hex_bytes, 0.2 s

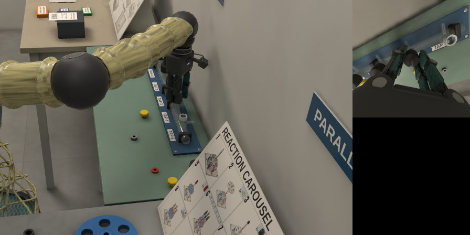R 54 785 1240, -1 100 0, -49 0 -87, 30. Camera 881, 4 58 82, 100 -7 0

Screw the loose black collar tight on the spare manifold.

7F87F780080080080093D
